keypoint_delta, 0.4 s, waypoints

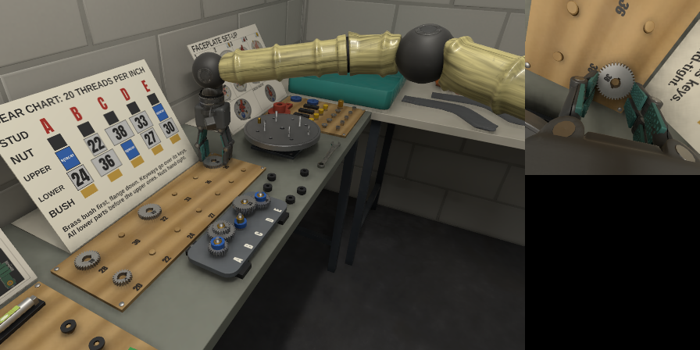R -124 488 879, 0 100 0, -97 0 25, 55. Camera 509, 1 53 85, 100 -1 0

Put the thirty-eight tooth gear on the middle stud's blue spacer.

R500495499491500503510500498
